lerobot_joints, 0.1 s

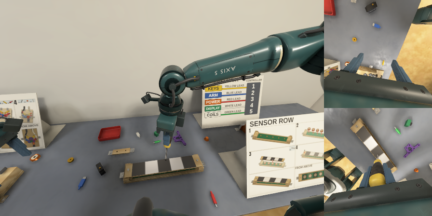R joints 125 27 -113 115 -63 72 13, 367 -68 217, 0 2 -100, 91 -42 -1, 29. L joints 119 88 -105 123 -82 102 -55, 329 386 212, 0 0 -100, -100 0 0, 80. Torso joints 422. Base. Head -8 34. Camera 117 -12 518, 82 -11 -56, -14 -99 0
{"right_j1.pos": 124.9, "right_j2.pos": 26.6, "right_j3.pos": -113.0, "right_j4.pos": 115.1, "right_j5.pos": -63.3, "right_j6.pos": 71.8, "right_j7.pos": 12.7, "right_grip.pos": 26, "left_j1.pos": 118.9, "left_j2.pos": 88.3, "left_j3.pos": -104.5, "left_j4.pos": 122.7, "left_j5.pos": -81.5, "left_j6.pos": 101.6, "left_j7.pos": -54.8, "left_grip.pos": 73, "t1.pos": 422.4, "forward.pos": 0.0, "left.pos": 0.0, "turn_left.pos": 0.0, "pan.pos": -7.9, "tilt.pos": 34.4}

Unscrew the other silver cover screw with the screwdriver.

{"right_j1.pos": 128.8, "right_j2.pos": 29.2, "right_j3.pos": -117.8, "right_j4.pos": 117.0, "right_j5.pos": -61.6, "right_j6.pos": 69.7, "right_j7.pos": 35.2, "right_grip.pos": 0, "left_j1.pos": 118.9, "left_j2.pos": 88.3, "left_j3.pos": -104.6, "left_j4.pos": 122.8, "left_j5.pos": -81.6, "left_j6.pos": 101.5, "left_j7.pos": -54.8, "left_grip.pos": 73, "t1.pos": 423.0, "forward.pos": 0.0, "left.pos": 0.0, "turn_left.pos": 0.0, "pan.pos": -7.8, "tilt.pos": 34.3}
